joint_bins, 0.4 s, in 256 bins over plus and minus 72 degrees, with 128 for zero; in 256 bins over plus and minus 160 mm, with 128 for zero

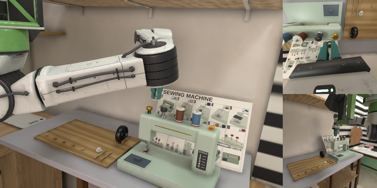R joints 53 103 -80 100 104 -97 32, 866 -90 291, 0 0 -100, -29 96 0, 14. Torso joints 419. Base. Camera 126 -556 540, 78 57 -27, 60 -79 6

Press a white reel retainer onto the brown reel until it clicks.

137 132 131 113 130 123 120 20 127 128 128 128
